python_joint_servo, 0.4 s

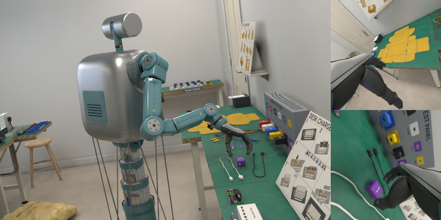R joints -31 13 34 124 -8 -73 21, 178 -555 854, -31 -30 -90, 69 -72 0, 60, tips 15 9 124, 24 84 126, 7 85 125. L joints 14 6 -19 143 -4 -115 18, 375 165 1015, 0 0 -100, -100 0 0, 96, tips 15 12 123, 21 -106 124, 4 -106 125. Torso joints 378. Base. Camera -1151 -1555 1424, 67 72 -20, 70 -69 -15
right.servo_j([-0.544, 0.223, 0.601, 2.158, -0.143, -1.271, 0.371])
right.gripper.move(0.060)
right.move_thumb(0.015, 0.009, 0.124)
right.move_index(0.024, 0.084, 0.126)
right.move_middle(0.007, 0.085, 0.125)
left.servo_j([0.245, 0.101, -0.327, 2.491, -0.069, -2.007, 0.306])
left.gripper.move(0.096)
left.move_thumb(0.015, 0.012, 0.123)
left.move_index(0.021, -0.106, 0.124)
left.move_middle(0.004, -0.106, 0.125)
torso.move(0.378)
base.move(0.000, 0.000, 0.000)

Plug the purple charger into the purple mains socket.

right.servo_j([-0.542, 0.218, 0.587, 2.122, -0.157, -1.232, 0.388])
right.gripper.move(0.058)
right.move_thumb(0.015, 0.011, 0.124)
right.move_index(0.024, 0.083, 0.126)
right.move_middle(0.007, 0.083, 0.125)
left.servo_j([0.245, 0.101, -0.326, 2.490, -0.069, -2.006, 0.306])
